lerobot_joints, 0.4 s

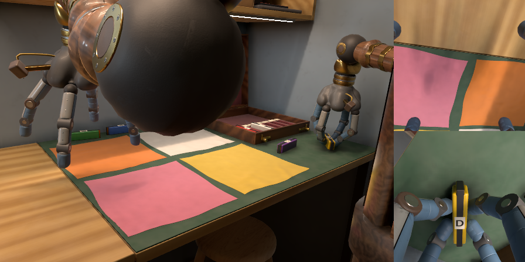R joints -15 -18 27 115 8 -92 -17, 426 -362 31, 12 -2 -99, 98 14 11, 28, tips 0 -24 178, 24 2 178, 1 24 177, -22 -2 178. L joints -46 -23 54 125 18 -102 -113, 438 385 128, 14 2 -99, 40 91 8, 195, tips 0 110 179, 110 0 179, 0 -110 179, -110 0 179. Torso joints 550. Base. Camera -223 471 324, 85 -46 -28, -47 -88 3
{"right_j1.pos": -15.4, "right_j2.pos": -18.3, "right_j3.pos": 26.6, "right_j4.pos": 115.1, "right_j5.pos": 8.0, "right_j6.pos": -91.7, "right_j7.pos": -17.0, "right_grip.pos": 14, "right_thumb_x.pos": 0.0, "right_thumb_y.pos": -23.6, "right_thumb_z.pos": 177.7, "right_index_x.pos": 23.6, "right_index_y.pos": 1.5, "right_index_z.pos": 177.6, "right_middle_x.pos": 1.5, "right_middle_y.pos": 23.5, "right_middle_z.pos": 177.4, "right_ring_x.pos": -22.4, "right_ring_y.pos": -1.8, "right_ring_z.pos": 177.5, "left_j1.pos": -45.7, "left_j2.pos": -23.4, "left_j3.pos": 53.5, "left_j4.pos": 125.2, "left_j5.pos": 18.3, "left_j6.pos": -101.7, "left_j7.pos": -112.9, "left_grip.pos": 100, "left_thumb_x.pos": 0.0, "left_thumb_y.pos": 109.7, "left_thumb_z.pos": 178.8, "left_index_x.pos": 109.8, "left_index_y.pos": 0.0, "left_index_z.pos": 178.8, "left_middle_x.pos": 0.0, "left_middle_y.pos": -109.8, "left_middle_z.pos": 178.8, "left_ring_x.pos": -109.8, "left_ring_y.pos": 0.0, "left_ring_z.pos": 178.8, "t1.pos": 549.6, "forward.pos": 0.0, "left.pos": 0.0, "turn_left.pos": 0.0}

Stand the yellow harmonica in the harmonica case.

{"right_j1.pos": -15.7, "right_j2.pos": -16.9, "right_j3.pos": 27.4, "right_j4.pos": 117.6, "right_j5.pos": 7.9, "right_j6.pos": -95.5, "right_j7.pos": -18.6, "right_grip.pos": 6, "right_thumb_x.pos": 0.0, "right_thumb_y.pos": -15.7, "right_thumb_z.pos": 174.3, "right_index_x.pos": 12.6, "right_index_y.pos": -5.5, "right_index_z.pos": 171.6, "right_middle_x.pos": -2.5, "right_middle_y.pos": 13.5, "right_middle_z.pos": 172.4, "right_ring_x.pos": -12.4, "right_ring_y.pos": 3.2, "right_ring_z.pos": 172.5, "left_j1.pos": -45.7, "left_j2.pos": -23.4, "left_j3.pos": 53.5, "left_j4.pos": 125.2, "left_j5.pos": 18.3, "left_j6.pos": -101.7, "left_j7.pos": -112.9, "left_grip.pos": 100, "left_thumb_x.pos": 0.0, "left_thumb_y.pos": 109.7, "left_thumb_z.pos": 178.8, "left_index_x.pos": 109.8, "left_index_y.pos": 0.0, "left_index_z.pos": 178.8, "left_middle_x.pos": 0.0, "left_middle_y.pos": -109.8, "left_middle_z.pos": 178.8, "left_ring_x.pos": -109.8, "left_ring_y.pos": 0.0, "left_ring_z.pos": 178.8, "t1.pos": 549.6, "forward.pos": 0.2, "left.pos": -0.1, "turn_left.pos": 0.0}
